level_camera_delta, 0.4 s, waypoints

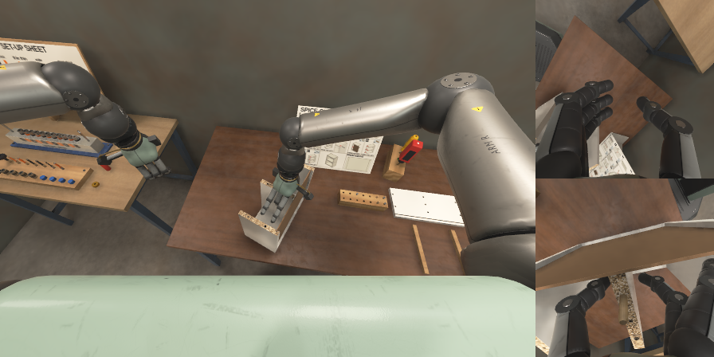R 65 644 329, 0 100 0, -62 0 -78, 39, tips 0 -29 145, 23 102 129, 0 28 147, -23 101 131. L -349 498 371, -8 97 24, -43 -25 87, 34, tips 0 26 145, 23 -25 147, 0 -25 147, -23 -25 146. Base. Head 0 57. Camera 854, 0 84 54, 100 0 0

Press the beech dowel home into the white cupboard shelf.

R500526500500500500499t500500500i500499500m500500500r500502498 L500500500500499499501t500500500i500500500m500501500r500500500 B500500500
